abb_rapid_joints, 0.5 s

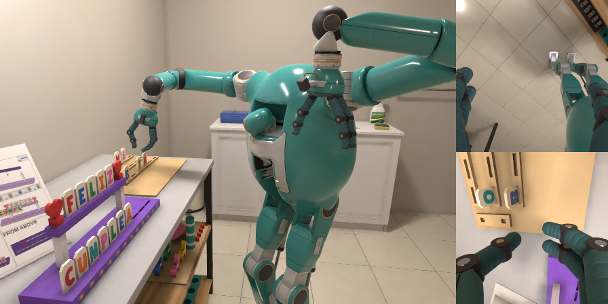R joints 72 79 -59 115 77 -89 -87, 458 -338 174, 21 -18 -96, -72 63 -28, 24, tips 0 -21 146, 12 20 146, -12 19 146. L joints 112 112 -78 131 -61 98 -45, 272 354 325, 0 0 -100, 0 -100 0, 126, tips 0 75 145, 12 -74 147, -12 -74 147. Torso joints 482. Base. Camera 849 827 488, -54 -80 -27, -83 56 0
T_ROB_R: MoveAbsJ [72.4,79.3,-59.4,114.5,76.8,-89.3,-86.6], vmax, fine, tool0;
T_ROB_R: g_MoveTo 23.6;
T_ROB_R: Set_thumb [0.0,-21.1,145.9];
T_ROB_R: Set_index [11.5,19.8,146.3];
T_ROB_R: Set_middle [-11.5,19.4,146.3];
T_ROB_L: MoveAbsJ [112.3,111.5,-78.5,130.5,-60.6,98.2,-45.2], vmax, fine, tool0;
T_ROB_L: g_MoveTo 126.1;
T_ROB_L: Set_thumb [0.0,75.1,145.4];
T_ROB_L: Set_index [11.5,-74.0,146.5];
T_ROB_L: Set_middle [-11.5,-74.1,146.5];
Set_torso [481.6];
Set_base [0.0,0.0,0.0];

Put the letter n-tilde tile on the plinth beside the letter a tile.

T_ROB_R: MoveAbsJ [60.0,97.8,-58.6,115.9,80.7,-74.1,-100.7], vmax, fine, tool0;
T_ROB_R: g_MoveTo 23.2;
T_ROB_R: Set_thumb [0.0,-20.8,146.0];
T_ROB_R: Set_index [11.5,19.7,146.3];
T_ROB_R: Set_middle [-11.5,19.1,146.4];
T_ROB_L: MoveAbsJ [112.3,111.5,-78.5,130.5,-60.6,98.3,-45.2], vmax, fine, tool0;
Set_base [-0.2,-0.1,0.0];
